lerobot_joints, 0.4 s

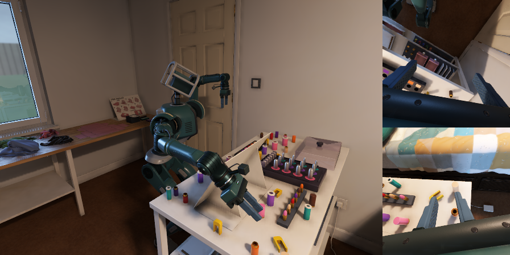R joints 106 63 -111 36 -54 51 -37, 615 -654 158, 75 0 -67, -1 -100 0, 33. L joints 28 132 -2 119 138 -96 20, 251 370 278, 0 0 -100, 0 100 0, 110. Torso joints 249. Base. Camera 649 -1223 603, -38 88 -30, 92 39 -3
{"right_j1.pos": 106.1, "right_j2.pos": 62.6, "right_j3.pos": -110.5, "right_j4.pos": 35.7, "right_j5.pos": -54.2, "right_j6.pos": 50.8, "right_j7.pos": -36.8, "right_grip.pos": 30, "left_j1.pos": 28.5, "left_j2.pos": 132.4, "left_j3.pos": -1.7, "left_j4.pos": 118.9, "left_j5.pos": 138.1, "left_j6.pos": -96.5, "left_j7.pos": 20.0, "left_grip.pos": 100, "t1.pos": 248.6, "forward.pos": 0.0, "left.pos": 0.0, "turn_left.pos": 0.0}

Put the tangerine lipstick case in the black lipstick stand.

{"right_j1.pos": 96.4, "right_j2.pos": 63.3, "right_j3.pos": -107.5, "right_j4.pos": 36.7, "right_j5.pos": -49.5, "right_j6.pos": 44.2, "right_j7.pos": -40.7, "right_grip.pos": 30, "left_j1.pos": 28.6, "left_j2.pos": 132.4, "left_j3.pos": -1.7, "left_j4.pos": 118.9, "left_j5.pos": 138.1, "left_j6.pos": -96.5, "left_j7.pos": 20.0, "left_grip.pos": 100, "t1.pos": 248.7, "forward.pos": 0.0, "left.pos": 0.0, "turn_left.pos": 0.0}
